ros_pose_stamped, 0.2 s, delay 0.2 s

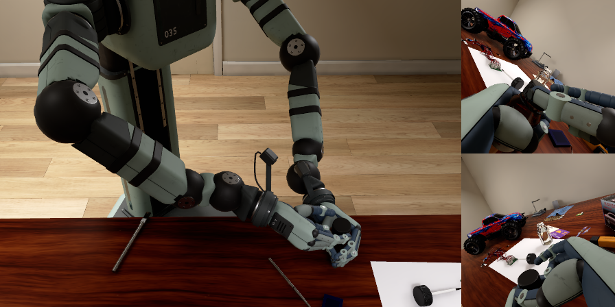R 640 -105 91, 45 84 -30, 88 -47 1, 28, tips 13 11 104, 13 67 105, 5 36 62, -8 34 55. L 664 -127 42, 43 -90 -10, -90 -43 0, 0, tips 13 -35 98, 17 -39 102, 4 -35 99, -9 -38 100. Camera 844 -570 659, -54 54 -65, 71 70 -1
right_pose: {position: {x: 0.6400, y: -0.1046, z: 0.0908}, orientation: {x: -0.691, y: -0.415, z: -0.509, w: 0.301}}
right_gripper: {position: 0.0280}
right_thumb: {thumb_x: 0.0128, thumb_y: 0.0111, thumb_z: 0.1045}
right_index: {index_x: 0.0130, index_y: 0.0669, index_z: 0.1049}
right_middle: {middle_x: 0.0050, middle_y: 0.0365, middle_z: 0.0625}
right_ring: {ring_x: -0.0082, ring_y: 0.0340, ring_z: 0.0553}
left_pose: {position: {x: 0.6641, y: -0.1270, z: 0.0420}, orientation: {x: 0.626, y: -0.398, z: 0.568, w: 0.357}}
left_gripper: {position: 0.0000}
left_thumb: {thumb_x: 0.0125, thumb_y: -0.0346, thumb_z: 0.0977}
left_index: {index_x: 0.0174, index_y: -0.0389, index_z: 0.1017}
left_middle: {middle_x: 0.0038, middle_y: -0.0348, middle_z: 0.0988}
left_ring: {ring_x: -0.0093, ring_y: -0.0384, ring_z: 0.1004}

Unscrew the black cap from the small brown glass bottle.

right_pose: {position: {x: 0.6412, y: -0.0985, z: 0.0796}, orientation: {x: -0.691, y: -0.415, z: -0.509, w: 0.301}}
right_gripper: {position: 0.0281}
right_thumb: {thumb_x: 0.0128, thumb_y: 0.0114, thumb_z: 0.1043}
right_index: {index_x: 0.0130, index_y: 0.0678, index_z: 0.1047}
right_middle: {middle_x: 0.0051, middle_y: 0.0365, middle_z: 0.0630}
right_ring: {ring_x: -0.0092, ring_y: 0.0339, ring_z: 0.0555}
left_pose: {position: {x: 0.6642, y: -0.1270, z: 0.0418}, orientation: {x: 0.626, y: -0.397, z: 0.569, w: 0.358}}
left_thumb: {thumb_x: 0.0166, thumb_y: -0.0597, thumb_z: 0.0846}
left_index: {index_x: 0.0149, index_y: -0.0171, index_z: 0.0867}
left_middle: {middle_x: 0.0045, middle_y: -0.0332, middle_z: 0.0977}
left_ring: {ring_x: -0.0089, ring_y: -0.0356, ring_z: 0.0992}
